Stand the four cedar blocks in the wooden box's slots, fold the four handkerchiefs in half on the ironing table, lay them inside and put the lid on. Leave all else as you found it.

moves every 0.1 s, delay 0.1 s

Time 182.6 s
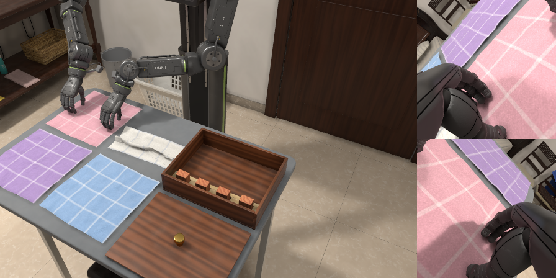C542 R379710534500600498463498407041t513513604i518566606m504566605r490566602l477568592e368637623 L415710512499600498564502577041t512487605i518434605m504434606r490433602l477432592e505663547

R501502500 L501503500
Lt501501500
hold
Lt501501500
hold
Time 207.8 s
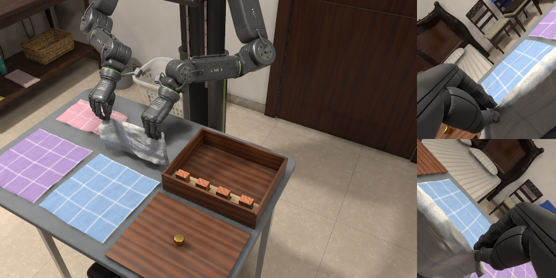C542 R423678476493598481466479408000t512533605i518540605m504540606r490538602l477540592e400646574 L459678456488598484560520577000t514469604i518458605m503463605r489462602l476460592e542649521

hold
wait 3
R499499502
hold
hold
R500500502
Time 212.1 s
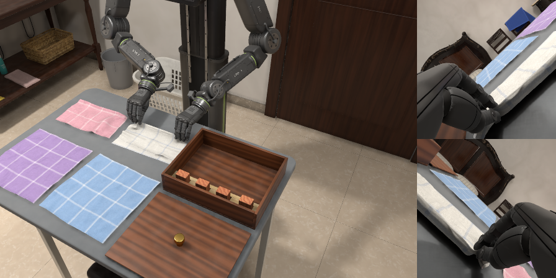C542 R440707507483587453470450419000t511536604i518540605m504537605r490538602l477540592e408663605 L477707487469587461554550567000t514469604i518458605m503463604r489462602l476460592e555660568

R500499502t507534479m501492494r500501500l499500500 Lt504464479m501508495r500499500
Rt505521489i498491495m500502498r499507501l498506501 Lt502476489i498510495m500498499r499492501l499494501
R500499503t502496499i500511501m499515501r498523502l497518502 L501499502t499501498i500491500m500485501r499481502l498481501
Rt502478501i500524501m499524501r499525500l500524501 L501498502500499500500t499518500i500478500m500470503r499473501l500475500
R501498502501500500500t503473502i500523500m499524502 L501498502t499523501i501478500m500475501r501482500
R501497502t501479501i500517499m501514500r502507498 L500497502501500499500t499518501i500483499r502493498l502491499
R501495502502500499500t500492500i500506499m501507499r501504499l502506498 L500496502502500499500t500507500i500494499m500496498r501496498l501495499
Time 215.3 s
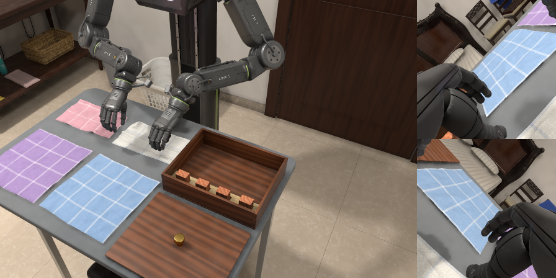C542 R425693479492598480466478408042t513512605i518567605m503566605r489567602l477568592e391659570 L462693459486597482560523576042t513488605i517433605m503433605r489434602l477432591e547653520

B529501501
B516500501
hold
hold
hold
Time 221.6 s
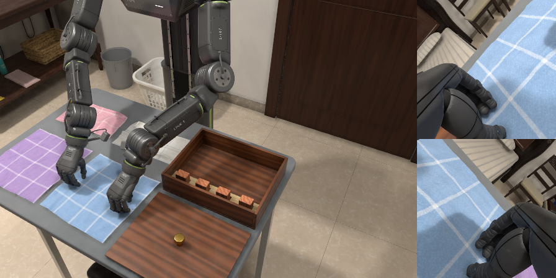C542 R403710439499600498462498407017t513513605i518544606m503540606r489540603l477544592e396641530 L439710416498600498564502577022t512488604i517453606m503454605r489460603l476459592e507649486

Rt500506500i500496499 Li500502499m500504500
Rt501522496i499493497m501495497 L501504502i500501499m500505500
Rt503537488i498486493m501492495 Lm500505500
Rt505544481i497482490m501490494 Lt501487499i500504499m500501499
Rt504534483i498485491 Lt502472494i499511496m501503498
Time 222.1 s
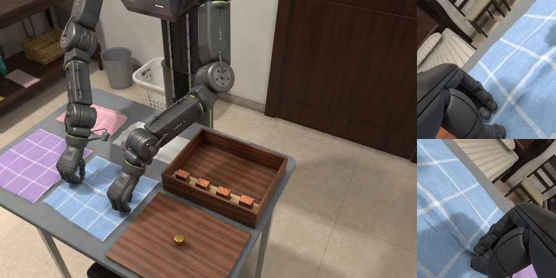C542 R403711439499600498462498407000t513526603i517536603m504535604r489539602l477540591e397641531 L439711417499600499564502577016t512487604i518456605m503461605r489462603l477460592e507650486

Ri498484490 Lt504459485i498518491m501506495
Rt505534482i497483489 Lt505462482i498518491m501509495
R499503501 Lt504468484
Li498517491m500508496
Lt505468483i497519489m501509496
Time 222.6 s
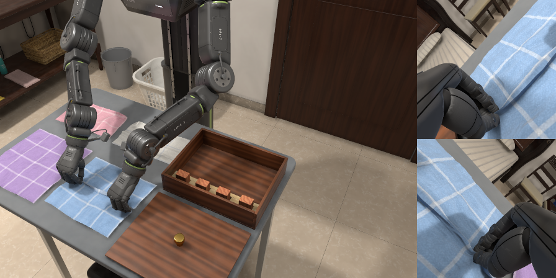C542 R403711439499600498462498407000t513529603i518537604m504535604r489539602l477540591e397641530 L440711416498600498564502577000t513472603i517461604m503463603r489462602l477460592e507650486

Ri497482489 Lt505467483
Li497520488
Lm501509495
Rt505533482 Lt505466482
hold
R499502502 L500502502
R499498501 L500498502
R499492501e492498501 L500492501
R499484500499500500500e485495500 L499484501499501500500
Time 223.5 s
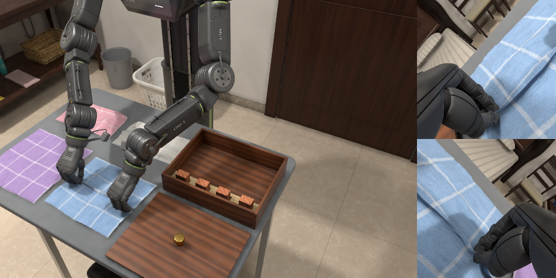C542 R403710439499600498462498407000t513530603i518537604m504535604r489539602l477540591e396641531 L440710417499600499564502577000t513471603i518460605m504463605r489462602l477460592e507650486

R500477500498500501500t505532482e481492500 L498477501
R499473500497500501500e480490499 L498472501498500501500
R499471499496499501500 L498470500497499502500
R497471497496498501500 L498471499496499503500
R497471495495498502500 L498471498496498504500
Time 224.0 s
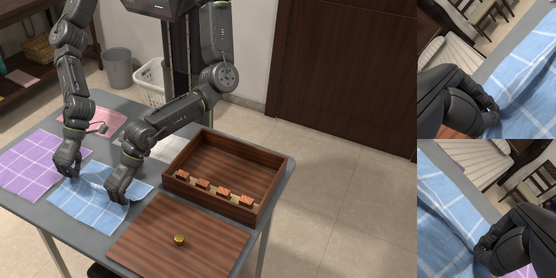C542 R403700437498600494463494407000t513530603i518537604m504535604r489538602l477540591e387638531 L439700416497600496564505577000t513471603i518460605m504464604r489462602l477460592e511649485

R496472495495499502500 L497471497496498504500
R496471494494499502500 L496471496495499504500
R496471494494499502500 L496472495495499504500
R496472494494499502500 L496473495495499504500
R496475494495500502500 L496475495496500503500
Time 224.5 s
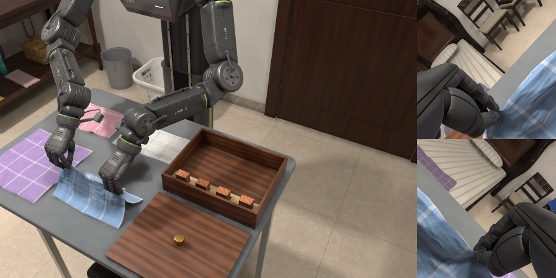C542 R401687434495599486465485407000t513530603i518537604m504535604r489538602l477540591e382635532 L437687413491599488562515577000t514470603i518460605m504464604r489462602l477460592e513648485

R495479495496500501500 L496478495497500502500
R497483496497500501500 L497483496497500502500
R497488498 L498488497
L499493499
R500497501499500500500
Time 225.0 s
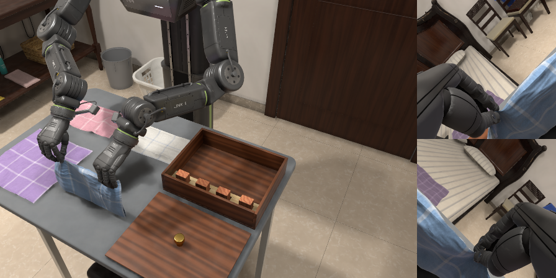C542 R399679431493598481466480408000t513530603i518537604m504535604r489538602l477540591e380633531 L436679411488598484561520577000t514470603i518460605m504464604r489462602l477460592e513647483

hold
hold
hold
hold
hold
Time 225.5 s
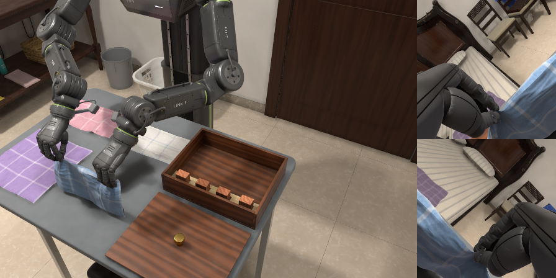C542 R399679431493598481466479408000t513530603i518537604m504535604r489538602l477540591e380634531 L436679411488598484561520577000t514470603i518460605m504464604r489462602l477460592e513646483

hold
R501501504 L501501504
R502502506e498500501 L502503507499500501500
R504505510499500500500e497503504 L504505510
R506507513498500501500 L505507513498500502500
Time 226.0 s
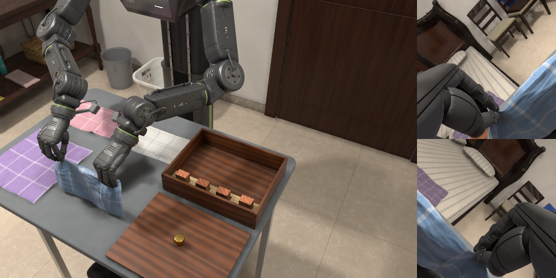C542 R400679432493598480466479408000t513530603i518537604m504535604r489538602l477540591e380634532 L436680412487598484561521577000t514470603i518460605m504464604r489462602l477460592e515648485

R508511516497500501500 L507511516498500502500
R509514517497500501500 L509513518497500503500
R509516518496500501500 L510516518496500503500
R509517519495500502500 L510517519496500503500
R509518519495500502500 L509517519496500503500
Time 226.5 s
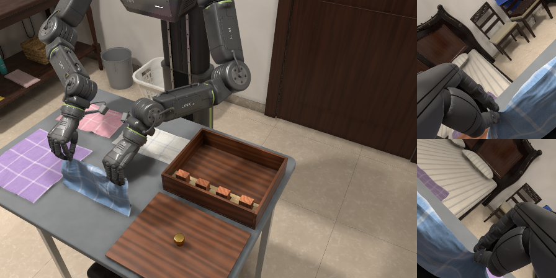C542 R404685439491597476466474409000t513530603i518537604m504535604r489538602l477540591e379640538 L440685418483596479560526576000t514470603i518460605m504464604r489462602l477460592e521652492

R509518519495500502500 L509518519496500503500
R509518519495500502500 L509518519495500503500
R509518519494500502500 L510518519495500503500
R510518519494500502500e503512513 L510517519495500504500
R510518519495500502500 L510517519496500504500
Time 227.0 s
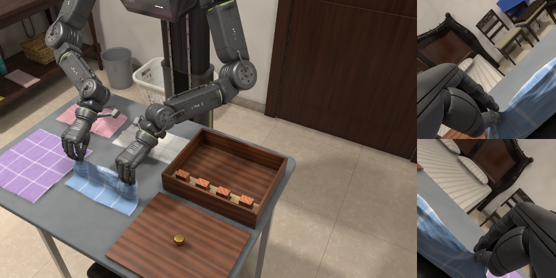C542 R408694446488594468467466412000t513530603i518537604m504535604r489538602l477540591e380647545 L444693426479594473558535573000t514470603i518460605m504464604r489462603l477460592e527657503

R510517519495500502500 L510517519496500504500
R510516520494500502500 L510517519495500503500
R510516520494500502500 L511517519495500503500
R510516520494500502500 L510517520495500503500
R509515519495500502500 L510515519496500504500
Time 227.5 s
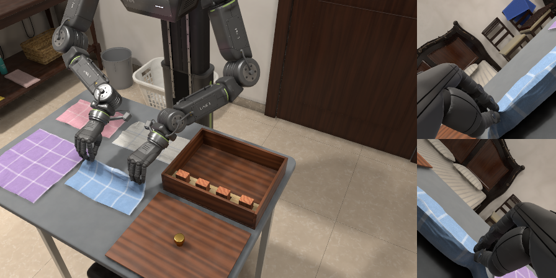C542 R412701454485590460468457415000t512530603i518537604m504536604r489538602l477540591e383653552 L449701434473590466556543571000t514470603i518460605m504464604r489462603l477460592e530660515

R509513518495500502500 L509513518496500503500
R508510517496500501500 L509510516496500503500
R507507515497500501500 L507507514
R505505512498500501500 L506504511498500501500
R504504509498500501500 L504503509499500501500
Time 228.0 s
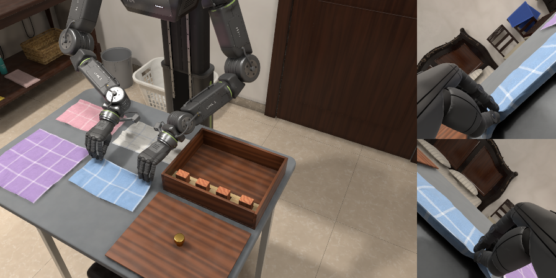C542 R416706462483587454470451418000t512530603i518537604m504536604r489538602l477540591e385656557 L453706441469587462554549568000t514470603i518460605m504464604r489462602l477460592e531662524

Re500500500 L502502506499500501500
R501500502
L500499501
hold
hold
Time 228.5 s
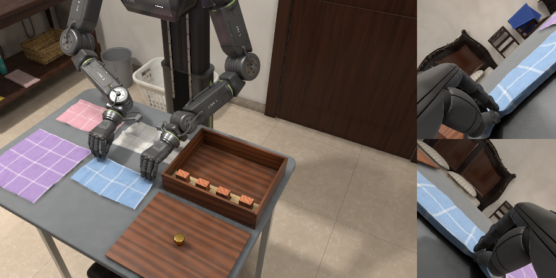C542 R417707463482586453470450419000t512530603i518537604m504536604r489538602l477540591e385656557 L453707442468587461554550568000t514470603i518460605m504464604r489462602l477460592e531662526

Rt504528485i498486492m501496496r500502500l499502501 Lt503471485i497518491m501504497r500498500l499498501
R501499502500500499500t502512495i500502499m500510501r499510501l497510502 Lt501488495i499501498m499491501r499490501l497490502
Rt500490501i500522503m499522503r498523501l499523501 L501498501t499509501i500481502m499477503r499479501l499477501
R501498502t501481502i500526502m500525502r500522500l501523500 Lt499518501i500476500m500474502r500473501l501475499
R501497502t501477502i499521500m501517500r501514499l502516499 L501497502500500499500t499521502i500479500m501479500r501482499l502484498
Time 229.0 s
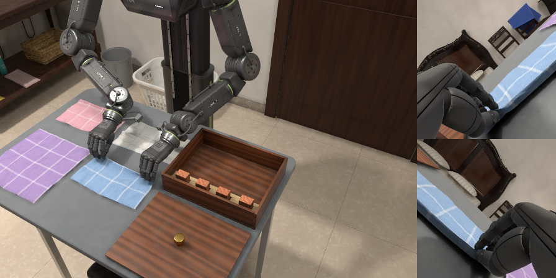C542 R417707463483587453469450419009t512529603i518550606m502550606r488554604l474556593e385656557 L454707442468587461554550568009t513472603i518450606m502450606r488447604l474444594e532662526

R501497502501500499500t500487501i500512499m501512499r502508499l501508499 L500497503501500498500t500512501i500488499l502492498
R500496502503500499500t500496500r501505499l501504499 L500495503502500498500
R500494502503500499500i500502500 L500494502503500498500i500499500
R500492502504500499500t500501500m500501500 L500492501503500498500
R500490501504499498500 L500490500503500497500
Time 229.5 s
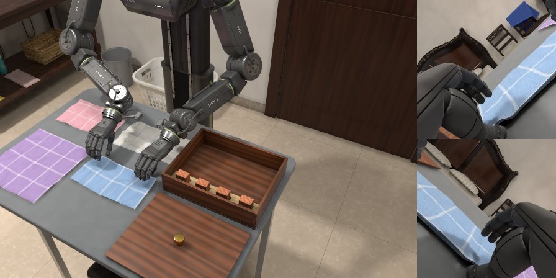C542 R418705464484588456469453417042t513512604i518566605m503566605r490566602l477568592e384656557 L454705443471588463555547569042t513488605i518434605m503434605r489434602l477432591e533661524

R499487499505500498500 L499487499504500496500
R498484498507500498500 L498484498506500495500
R497482495509500497500 L497482496507500494500
R495480493510500496500 L496480493508500494500
R494480491510500496500 L494480491509500493500
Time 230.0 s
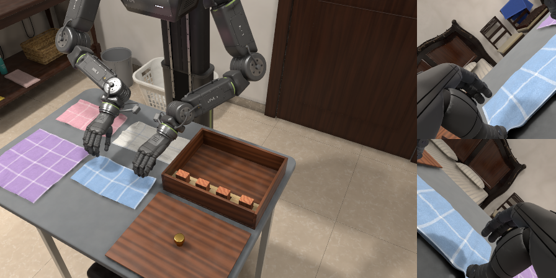C542 R417699463487593466468463413042t513512605i517566605m503566605r490567602l477568592e381653555 L453699442477593471558537573042t513488605i518434605m503434605r489434602l477432591e536658516

R494481489510500496500e492486483 L493480490509500493500
R495485490508500497500 L494485491507500494500
R496489493507500498500 L495489493505500496500
R497494497 L497494497503500498500
L499496500
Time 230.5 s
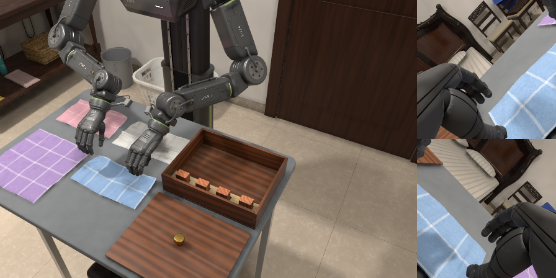C542 R415693458492597479466477409042t513512605i517566605m503566605r490567602l477568592e378649549 L451693438486597482561523576042t513488605i518434605m503434605r489434602l477432591e533656506

hold
hold
hold
R494500503500500499500 L493500502500500499500
R486500504501500499500 L486501504501500499500
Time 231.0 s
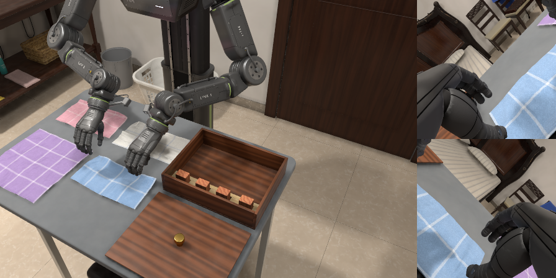C542 R414693458492598479466478409042t513512605i517566605m503566605r490567602l477568592e378648549 L451692438486597482561522576042t513488605i518434605m503434605r489434602l477432591e533656506

R476501507 L476501506501500499500e480506495
R467502508502500499500 L468502509502500499500
R458503511503500499500 L460502511502500498500
R452503512503500499500e471488517 L454503512503500498500
R449503513503500499500 L450503512503500498500
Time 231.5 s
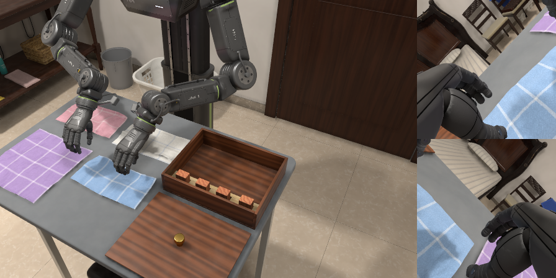C542 R399694462494598483466482408042t513512605i517566605m503566605r490567602l477568592e369646555 L436694441489598486561518577042t513488605i518434605m503434605r489434602l477432591e520659504

R448503513503500499500 L448503513503500498500
R448503513504499498500 L448503513503500497500
R448503513504499499500 L448502513e453497492
R448503513504500499500 L449502513502500498500e458490482
R448503512503500499500 L450503513503499498500e459486480
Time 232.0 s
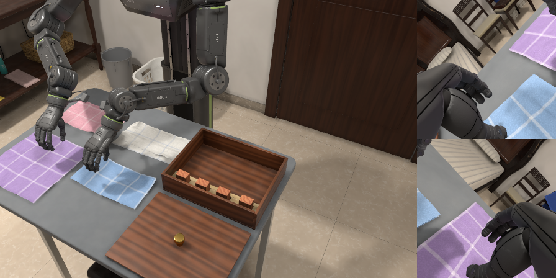C542 R378696467496599488466487407042t513512605i517566605m503566605r490567602l477568592e357639564 L415696446492599490561513578042t513488605i518434605m503434605r489434602l477432591e499660501

R449505510503500498500 L451506511503499498500e454485487
R449508509504500499500 L451508509503500498500e450485495
R452511506504500499500 L454511506503500498500
R456513504504500499500 L457514504504500498500e450480496
R462514502504499499500 L462514502504500498500e454475493
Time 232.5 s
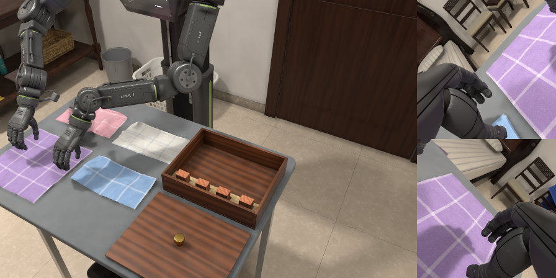C542 R353700471499600494466494406042t513512605i517566605m503566605r490567602l477568592e351633567 L390701451497600495561506579042t513488605i518434605m503434605r489434602l477432591e477652498

R468514500503499499500 L469514501503500498500e459473492
R478515500502500500500 L479514501e468476494
R487516500502500500500 L489515501e477482496
R495515501 L496514501e484488498
R500513501 L500512500e489491500
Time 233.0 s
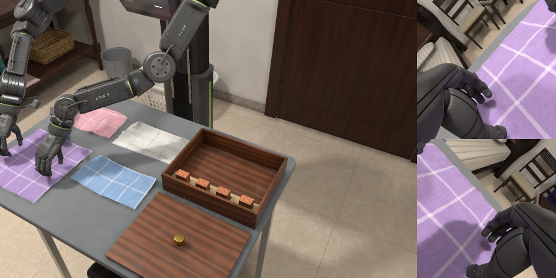C542 R343707471500600498467498406042t513512605i517566605m503566605r490567602l477568592e352632563 L380707451499600498561502579042t513488605i518434605m503434605r489434602l477432591e464643496

R502508501 L502507500e492495500
L502503501e495497500
Le497498500
hold
hold
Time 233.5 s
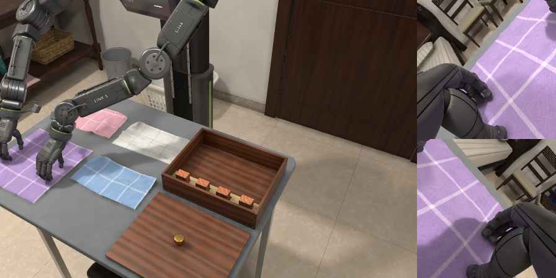C542 R343710471500600498467498406042t513512605i517566605m503566605r490567602l477568592e353633562 L380710451499600498561502579042t513488605i518434605m503434605r489434602l477432591e463642496

hold
hold
R503499500 L503499500
R503498500 L504499500
R503498500
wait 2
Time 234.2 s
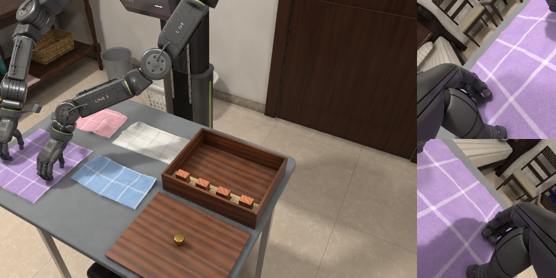C542 R343710471500600498467498406042t513512605i517566605m503566605r490567602l477568592e353633562 L381710451499600498561502579042t513488605i518434605m503434605r489434602l477432591e463643496

hold
R501500500 L501500501
R502502500 L501501500
R502503500 L502503500
R502503501 L502504500t500499500
R501503501 L502504501500499500500
